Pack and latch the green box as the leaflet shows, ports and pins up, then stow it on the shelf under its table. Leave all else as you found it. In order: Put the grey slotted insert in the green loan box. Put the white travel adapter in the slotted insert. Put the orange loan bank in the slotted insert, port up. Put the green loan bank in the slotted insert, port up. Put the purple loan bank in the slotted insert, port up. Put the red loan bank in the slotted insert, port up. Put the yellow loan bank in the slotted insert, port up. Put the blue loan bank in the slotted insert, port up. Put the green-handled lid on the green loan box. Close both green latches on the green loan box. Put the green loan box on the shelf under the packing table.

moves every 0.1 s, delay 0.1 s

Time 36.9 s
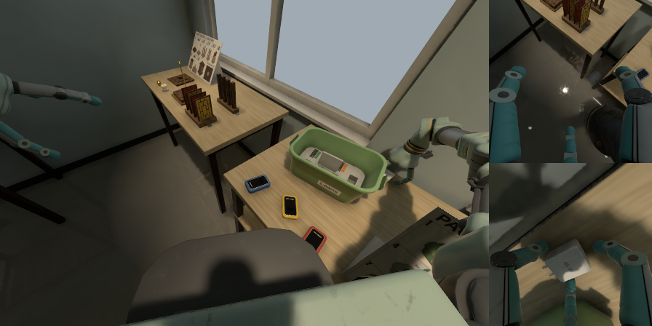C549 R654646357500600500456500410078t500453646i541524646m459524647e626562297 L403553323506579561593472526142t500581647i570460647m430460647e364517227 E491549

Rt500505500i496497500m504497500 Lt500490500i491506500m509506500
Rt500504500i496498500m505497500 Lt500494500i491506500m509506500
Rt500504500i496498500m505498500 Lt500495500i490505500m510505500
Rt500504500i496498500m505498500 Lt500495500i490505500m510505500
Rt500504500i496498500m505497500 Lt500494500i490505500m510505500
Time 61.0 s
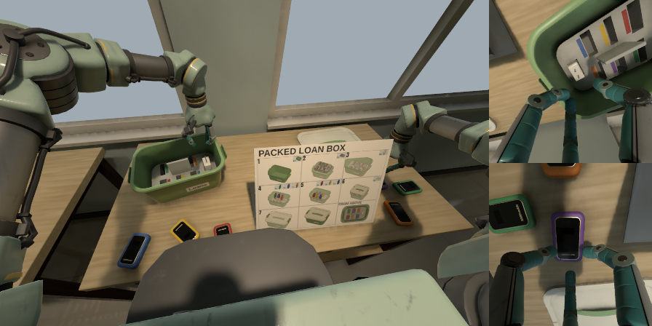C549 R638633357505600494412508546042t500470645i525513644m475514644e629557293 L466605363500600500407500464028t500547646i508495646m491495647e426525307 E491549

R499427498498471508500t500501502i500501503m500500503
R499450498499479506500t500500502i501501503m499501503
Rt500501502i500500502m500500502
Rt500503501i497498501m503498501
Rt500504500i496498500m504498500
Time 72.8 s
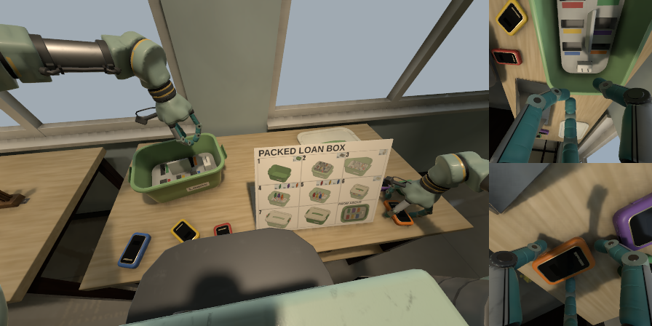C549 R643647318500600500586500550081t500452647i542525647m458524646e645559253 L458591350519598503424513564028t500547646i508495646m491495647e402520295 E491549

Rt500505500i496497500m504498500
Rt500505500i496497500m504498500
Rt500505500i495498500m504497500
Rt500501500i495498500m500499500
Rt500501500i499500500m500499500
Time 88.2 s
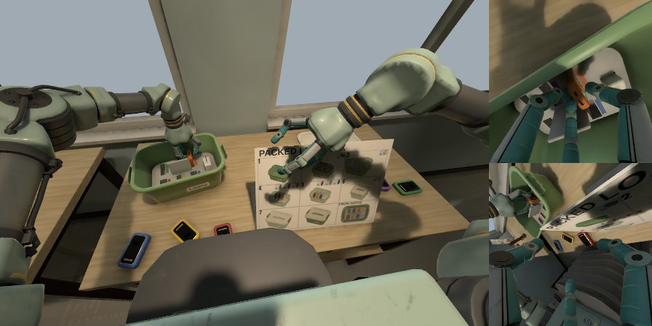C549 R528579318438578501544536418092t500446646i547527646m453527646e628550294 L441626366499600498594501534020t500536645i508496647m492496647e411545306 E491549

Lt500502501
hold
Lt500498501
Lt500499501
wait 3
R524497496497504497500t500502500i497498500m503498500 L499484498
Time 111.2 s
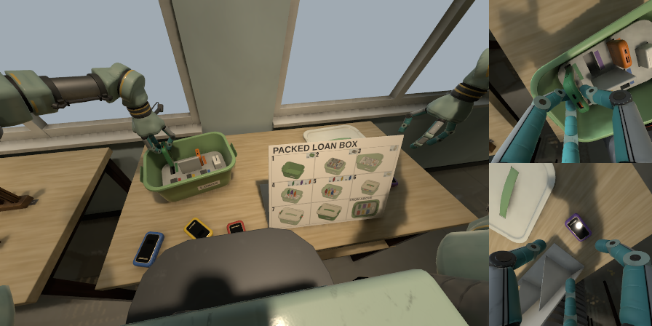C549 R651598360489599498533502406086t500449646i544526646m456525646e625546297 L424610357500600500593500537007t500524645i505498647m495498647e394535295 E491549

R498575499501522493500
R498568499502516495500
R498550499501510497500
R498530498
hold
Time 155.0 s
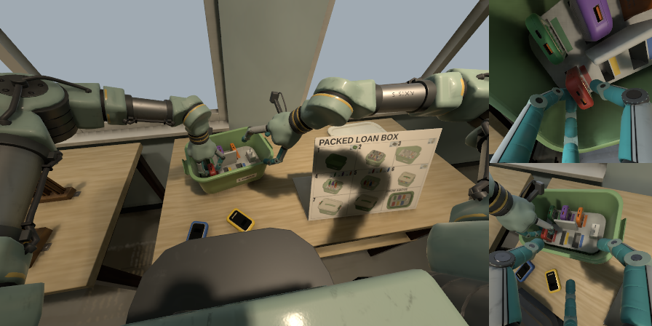C549 R514591343450578536586550512092t500446647i547527647m453527646e612537309 L466625345499600498593502536026t500545645i508496647m492496647e414540307 E491549

Lt500492502
hold
hold
hold
hold
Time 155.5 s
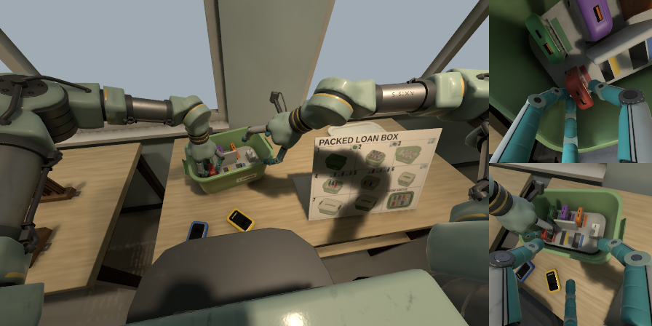C549 R514591344450579536586550512092t500446647i547527647m453527646e612537309 L466625345499600497593502536024t500540647i509495647m491495647e414540307 E491549

L499483498t500489500i512493500m488493500
L499465497t500497500i524486500m477486500
L501446493502504499500t500508500i529483500m472483500
L505438486505511498500t500520500i528484500m472483500e493457486
L512448470511526497500e484461481
L519465455517540496500i510494499e477469479
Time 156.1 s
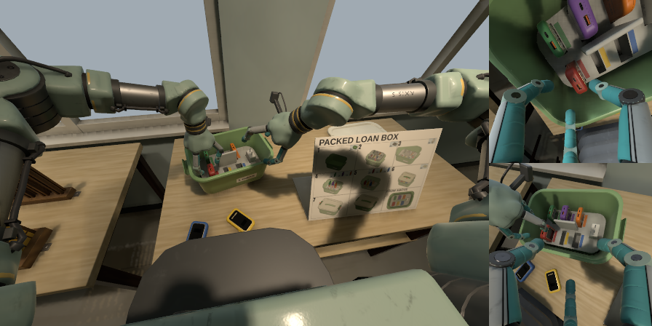C549 R514591343450579536586550512092t500446647i547527647m453527646e612537309 L466613344499600499594501533070t500545647i537479647m464479647e413531304 E491549

L523482443522550497500m496498499
L525491438525554500500
L527498437525556504500
L528503439524557508500
L529510445519558511500
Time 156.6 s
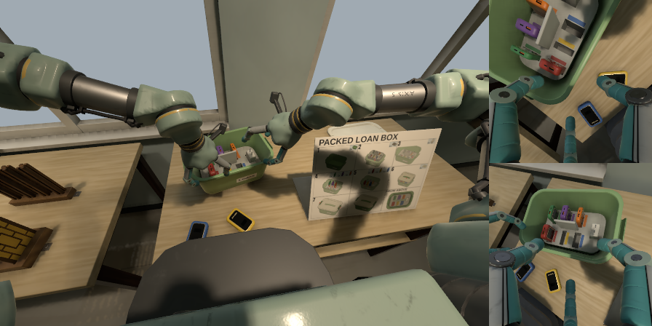C549 R514591344450578536586550512092t500446647i547527647m453527646e612537309 L475604326508596525596500472091t500553647i547473646m454473647e407521298 E491549

L530517452512559514500
L530526465502558518500
L529535476493556521500
L527542488485552521500e560501517
L525545496479548519500e559509517
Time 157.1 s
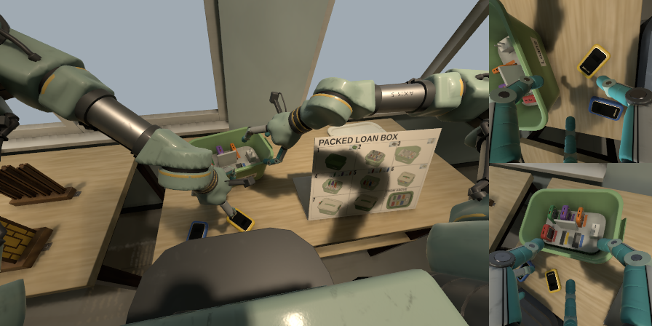C549 R514591344450579536586549512092t500446647i547527647m453527646e612537310 L487612309513595530546521414091t500553647i547473646m454473646e423516303 E491549

L521548500479540515500e552521517
L516551501483530510500e542534518
L510544500489520506500
L505528500494511503500
L501513499
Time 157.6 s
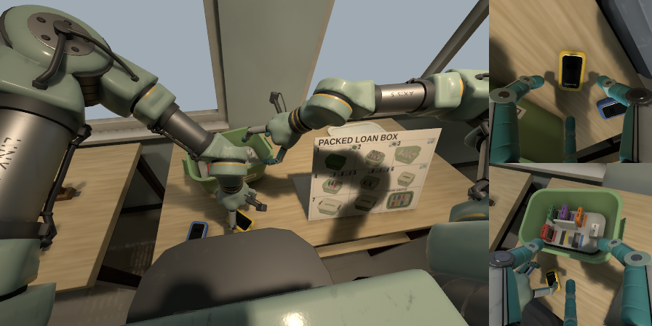C549 R514591344450579536586550512092t500446647i547527647m453527646e611537309 L494631308501600502494502400091t500554647i547473646m454473646e442524309 E491549

hold
hold
hold
hold
hold
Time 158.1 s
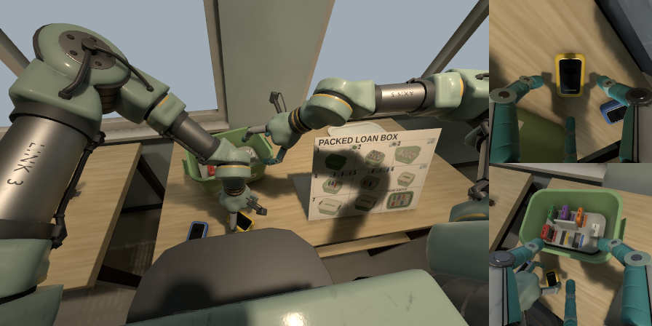C549 R514591344450578536586550512092t500446647i547527647m453527646e611537309 L495635308500600500490500401091t500554647i547473646m454473646e444527310 E491549

hold
L499499499
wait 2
L500511499
L500522499
L500530499501501500500
L499530499
L499524499
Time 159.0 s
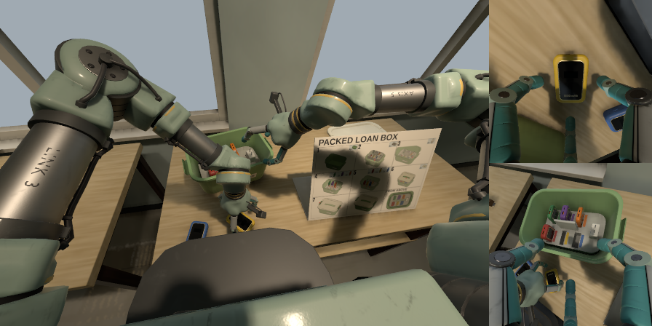C549 R514591344450579536586550512092t500446647i547527647m453527646e611537309 L495641308500600500490500401091t500554647i547473646m454473646e445531312 E491549

L499518499
L499510499500500500500
hold
hold
hold
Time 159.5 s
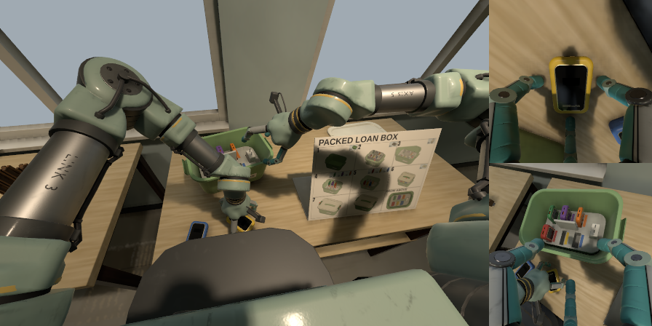C549 R514591344450579536586550512092t500446647i547527647m453527646e611537309 L495647308500600500489500401091t500554647i547473646m454473646e447537313 E491549

hold
Lt500495499i495503500m504503500
hold
Lt500495500i495503500m505503500
Lt500495500i496503500m505502500
Lt500495500i496503500m505502500
Lt500495500i496502500m504502500
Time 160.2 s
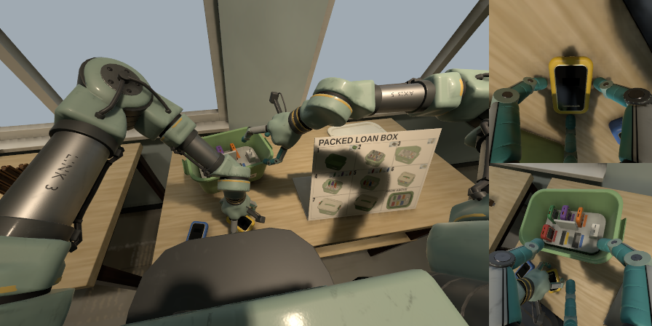C549 R514591344450578536586550512092t500446647i547527647m453527646e611537309 L495647308500600500489500401079t500547646i541476646m459476646e447537313 E491549

Lt500496500i496502500m504503500
Lt500495500i496502500m504503500
Lt500501500i496502500m504503500
Li501500500m504502500
Lt500497500i497502500
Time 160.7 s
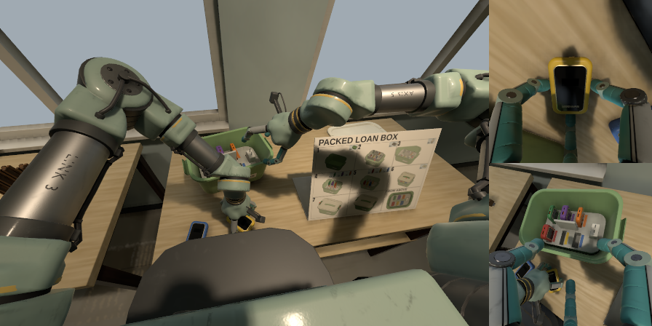C549 R514591344450578536586550512092t500446647i547527647m453527646e611537309 L495647308500600500489500401068t500543646i537479646m464480647e447537313 E491549

Lt500491499i490506498m509505498
Lt500486497i484509496m515508496
Lt500485497i483510495m516509495
Lt500486497
hold
Li484511495
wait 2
Rt500508500i493496500m507496500 L499492499
R497496497498499500500t500512500i489494500m511494500 L499483499
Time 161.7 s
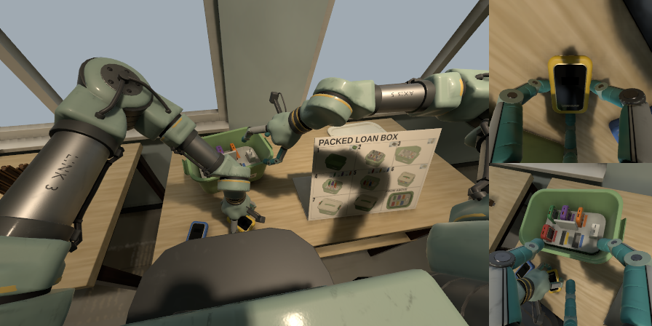C549 R514591344450578536586550512092t500446647i547527647m453527646e611537309 L495647308500600500489500401063t500540646i535479646m468481646e447537313 E491549

R489481488490494501500t500511500i490494500m511494500e494498504 L498467500500499498500
R478463477482488502500t500512500i490494500m510494500e487491508 L497453501500496496500
R469450468474483503500t500512500i490494500m510494500 L491440507501489487500
R462448463472480503500t500512500i490494500m510494500 L484435512501481477500
R459467466476483503500t500506500i496498500m504497500 L476433518500474467500
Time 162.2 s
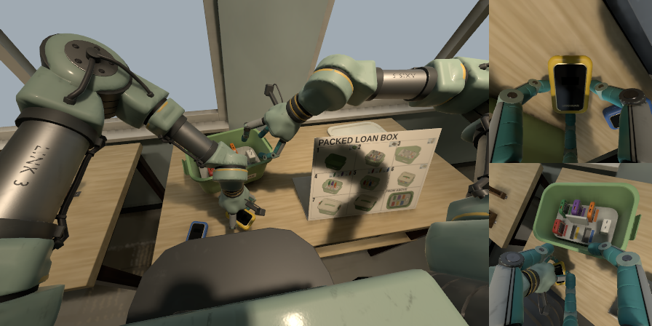C549 R509584338447582520585552512058t500464647i532519647m468519647e608534311 L494635309504600500493501400063t500540646i535479646m468481646e440528310 E491549

R459491473483487502500t500504500i496498500m504497500 L472433522497469460500
R469506483490493502500t500503499i497498499m503498499 L470434524493467456500
Rt500508497i491495497m509495497 L470434526490467453500
R493503495498499501500t500501500i499499500m501500500 L470435526486469452500
R499500497t500498501i500500501m499501501 L471437526484472453500
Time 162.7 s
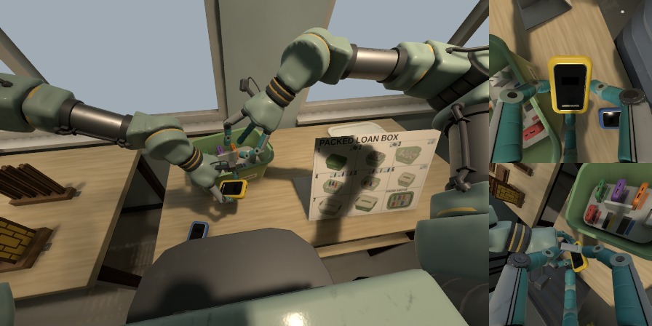C549 R497578328444582492581557513038t500474646i524514646m476513646e599534318 L487609317551586506530489405063t500540646i535479646m468481646e396530294 E491549

L477452520487480465500
L485471513
L494487506497495490500
L499495501
hold
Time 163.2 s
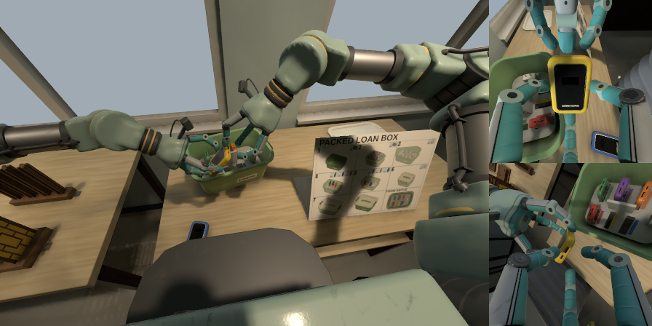C549 R496578328443582491581557513040t500472647i524514646m476514646e598534318 L480592325580558513542460419063t500540646i535479646m468481646e376546278 E491549

hold
hold
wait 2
R501499499 L502499498
Lm515507496
hold
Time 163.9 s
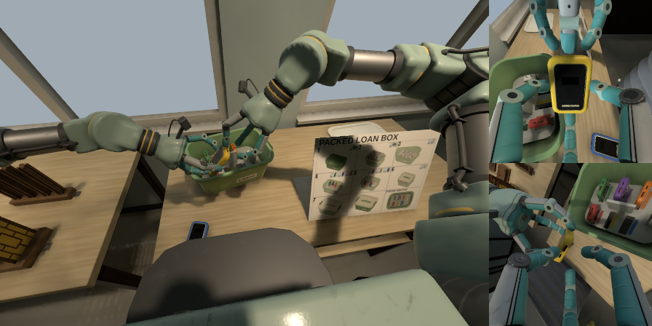C549 R496578328443582491581557513040t500472647i524514646m476514646e598534318 L479592325581557513542459419063t500540646i535479646m468481646e375547277 E491549

hold
hold
Rt500492500i496498501m504498501
hold
Rt500492500
Rt500494500i496498501m504498501
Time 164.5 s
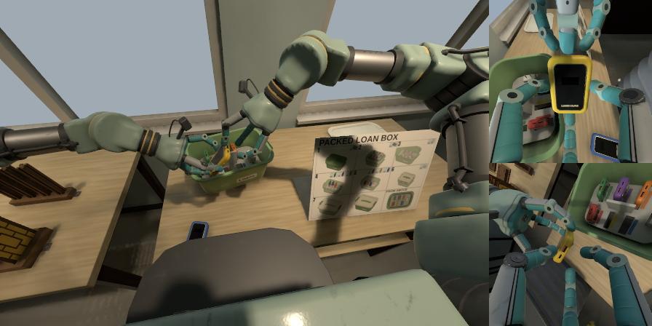C549 R496578328443582491581557513040t500466647i522513647m478513647e598534318 L480592325581557513542459419063t500540646i535479646m468481646e375547278 E491549

Ri496498501m504498501
hold
Ri496498500m504498500
Ri495497500m504497500
Rm505497500
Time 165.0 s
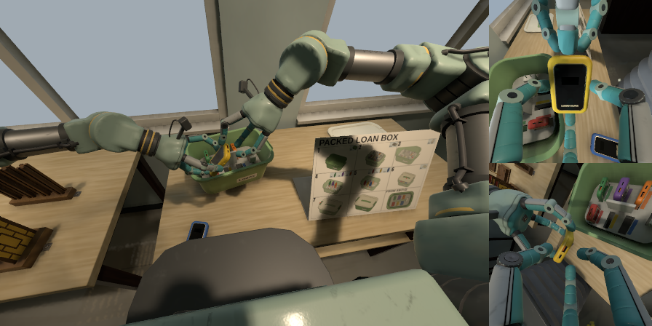C549 R496578328443582491581557513037t500461647i517510648m483510648e598534318 L480592325581557513542459419063t500540646i535479646m468481646e375547278 E491549

Ri494497499m505497499
Ri495497498m506497498
hold
Rm503498499
hold
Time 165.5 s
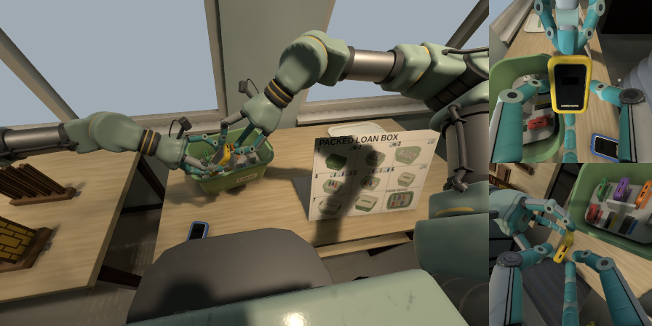C549 R496578328443582491581557513026t500461647i510506647m490506647e598534318 L480592325581557513542459419063t500540646i535479646m468481646e375547278 E491549

R499501499t500505500i496497500m504498500
R493509497501499500500i495497500m504497500
R487518496501498499500t500505500i495497500m505497500
R487519495t500506500
R489514497t500506500
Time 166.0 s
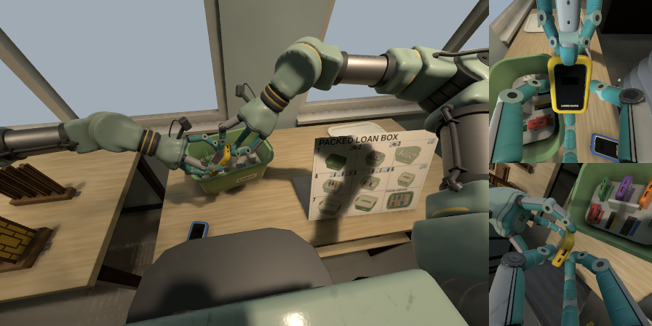C549 R494582328444582491581557514016t500466647i507503648m493503648e596535319 L480592325581557513542459419063t500540646i535479646m468481646e375547278 E491549

R494507497t500506500
R496502498t500506500 Li484512496
R498499498t500504499i492497496m508497496
R498498498t500512495i481490488m519490488
Rt500522489i470484474m530484474
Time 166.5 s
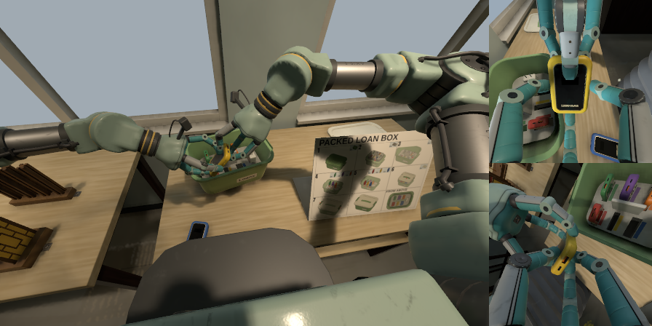C549 R491584327444582491581557514010t500473647i506502648m494502648e594536321 L480592325581557513542459419063t500540646i535479646m468481646e375547278 E491549

Rt500528485i464481464m536481464
hold
Ri464481465m536481465
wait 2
Lt500493498i492506498m507504498
L500498499t500499500i499500500m500500501
L499497498t500501500i501499500m499499500
L496495498t500503500i502499500m498499500
L486488496t500504500i503499500m497498500
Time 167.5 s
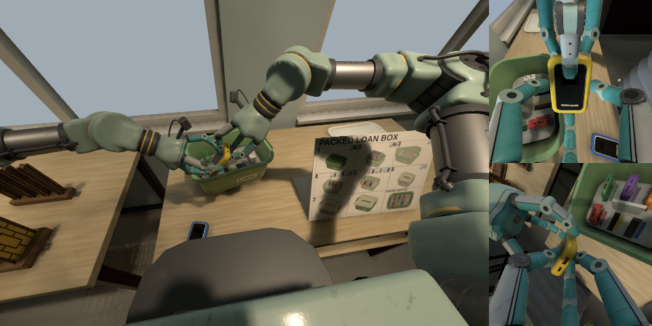C549 R491584327444583491581556514007t500475645i505501647m496501647e593536321 L480592325581557513542459419066t500541646i536478647m467480647e375547277 E491549

R499499503501499498500 L473482495497498501500t500508500i507497500m491495500
R494500524506495483500 L462481493488489502500t500510500i509495500m488494500e484485472
R487502547511490467500 L456486492477478504500t500508500i507496500e484478469
R482507563513486455500 L456494492467468505500i504498500e487474471
R481515565512485453500 L458501493462461505500e491474475
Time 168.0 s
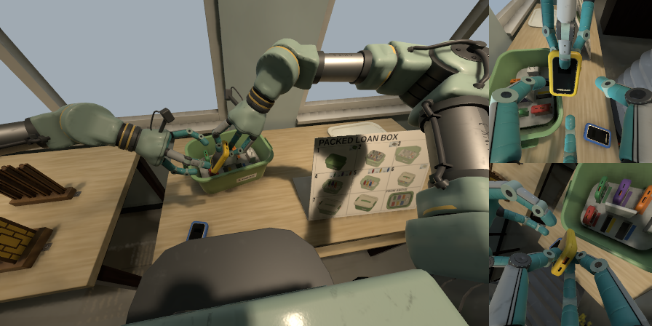C549 R490585331451587492585550518007t500475645i505501647m496501647e584531323 L471587324580559514547455424086t500551647i544474647m457475647e369543269 E491549

R486530548509488464500 L461506494461457504500e494475478
R493545528506493478500 L464507494462454504500
R500557512 L467507493463452504500
R503561504 L470506494467453503500
R503546501 L478505495476464502500
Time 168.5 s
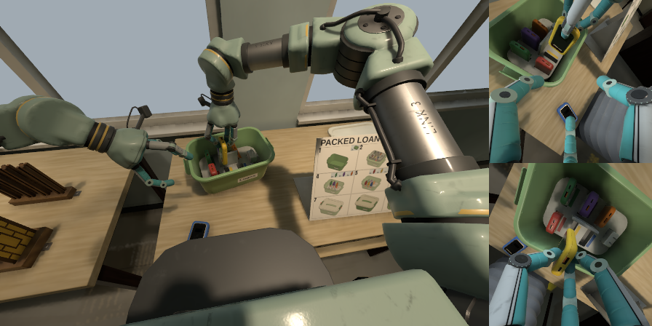C549 R487598351499600500593501536007t500475645i505501647m496501647e553524326 L454589321565573522575434495091t500554647i547473647m454473646e368533259 E491549

R501527499 L486503497
hold
R500502499500500500500
hold
hold
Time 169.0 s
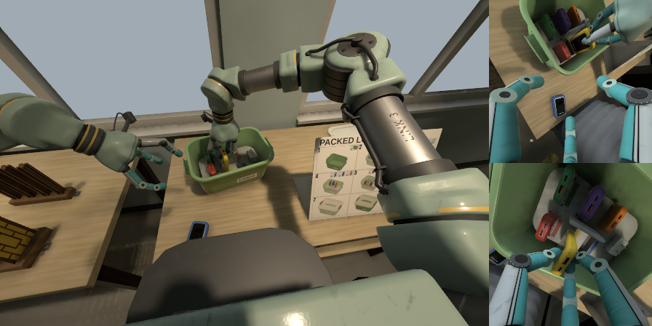C549 R486610351500600501593500537007t500475645i505501647m496501647e551531328 L447591321557579525572438532091t500554647i547473647m454473646e366530256 E491549

hold
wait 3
L502498499
R502498499
hold
hold
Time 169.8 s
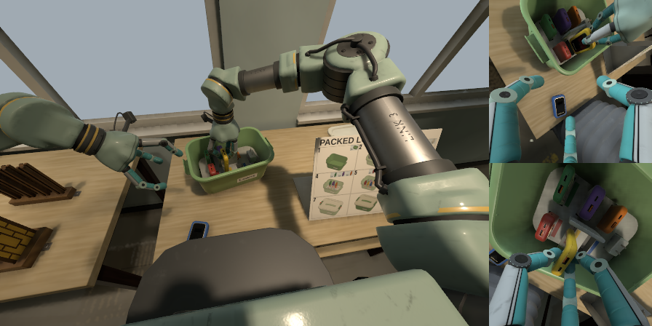C549 R486610352500600500593500536007t500475645i505501647m496501647e551532329 L447591321556579525572438532091t500554647i547473647m454473646e367530256 E491549

hold
hold
R502503501500500499500
R502508503499500497500
R502513504
R502514503499500497500
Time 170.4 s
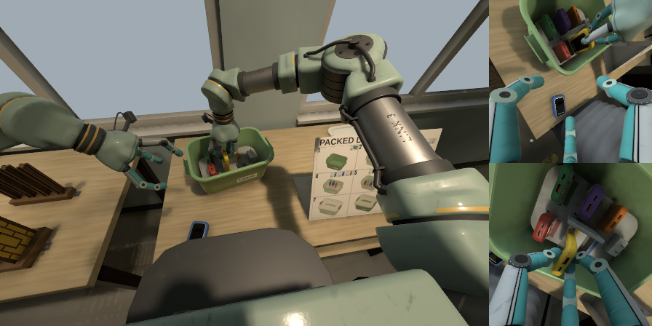C549 R487612352501600500593499536007t500475645i505501647m496501647e550532329 L447590321556579525572438532091t500554647i547473647m454473646e366530256 E491549

R502515502
R502515500
R502519499
R501522499
R501525499
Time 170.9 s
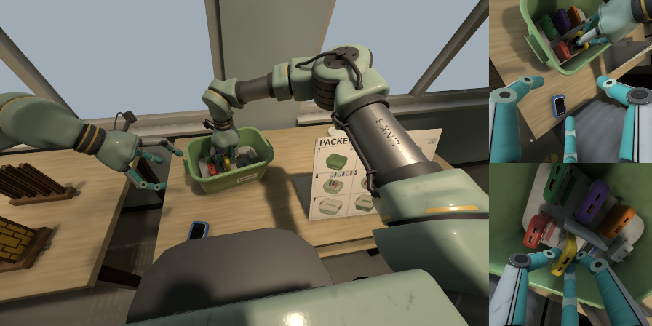C549 R487618353504600499593497536007t500475645i505501647m496501647e548536329 L447591321556579525572438532091t500554647i547473647m454473646e367530256 E491549

R501525499
R501518499
hold
hold
hold
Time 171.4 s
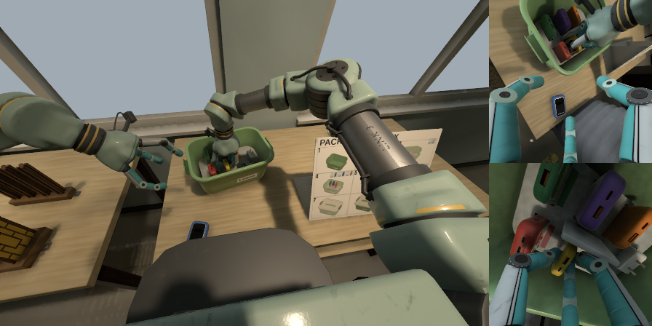C549 R487627353504600499593497537007t500475645i505501647m496501647e547542330 L447591321556579525572438532091t500554647i547473647m454473646e367530256 E491549

hold
Rt500508496i478489482m522489482
Rt500483500i503504500m496504500
Rt500485499i503504500
Rt500485498i504506500
Rt500494499i505507500
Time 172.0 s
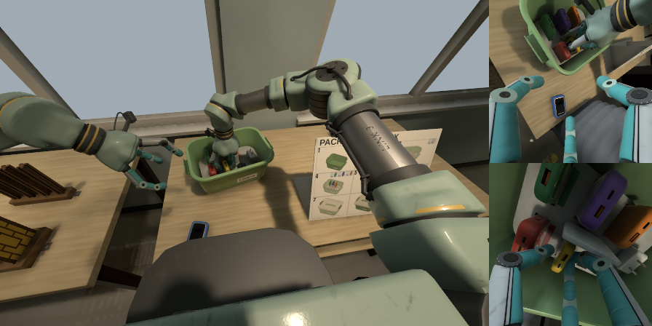C549 R487627353504600499593497536021t500461645i507503646m492503647e547542330 L447590321556579525572438532091t500554647i547473647m454473646e367530256 E491549

Rt500501501i506507501
Rt500505502i507506502
Ri508503503
Ri507498504
Rt500501500i504493503
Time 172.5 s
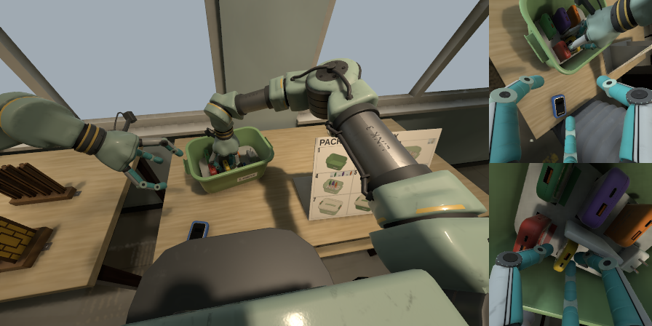C549 R487627353504600500593497536025t500462646i510509647m492505647e547542331 L447591321556579525572438532091t500554647i547473647m454473646e367530256 E491549

Ri501490501
Ri497488498
Ri493492496
Ri491498495
Ri493506497
